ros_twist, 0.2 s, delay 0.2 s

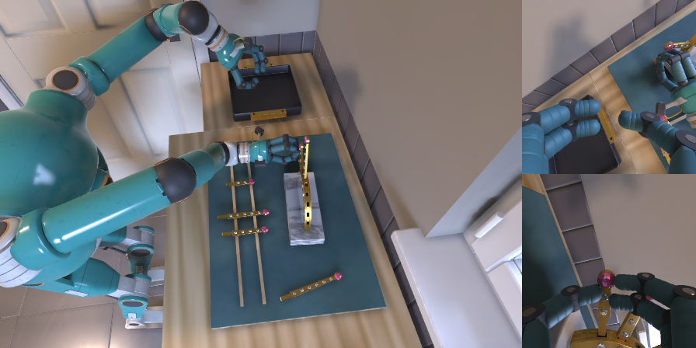R 697 81 103, 100 -7 1, -2 -17 99, 9, tips 0 -16 130, 12 13 130, -12 7 131. L 598 227 261, 64 -1 -77, -44 -82 -36, 18, tips 0 18 130, 12 -17 131, -12 -17 131. Base. Camera 538 -531 853, 4 59 -81, 100 -10 -2

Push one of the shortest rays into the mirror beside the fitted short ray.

right_twist: {linear: {x: -0.002, y: -0.002, z: 0.000}, angular: {x: 0.00, y: 0.00, z: 0.00}}
right_gripper: {position: 0.000}
right_thumb: {thumb_x: 0.000, thumb_y: 0.000, thumb_z: 0.000}
right_index: {index_x: 0.000, index_y: 0.000, index_z: 0.000}
right_middle: {middle_x: 0.000, middle_y: 0.000, middle_z: 0.000}
left_twist: {linear: {x: 0.000, y: 0.000, z: 0.000}, angular: {x: 0.00, y: 0.00, z: 0.00}}
left_gripper: {position: 0.018}
left_thumb: {thumb_x: 0.000, thumb_y: 0.000, thumb_z: 0.000}
left_index: {index_x: 0.000, index_y: 0.000, index_z: 0.000}
left_middle: {middle_x: 0.000, middle_y: 0.000, middle_z: 0.000}
cmd_vel: {linear: {x: 0.000, y: 0.000}, angular: {z: 0.00}}
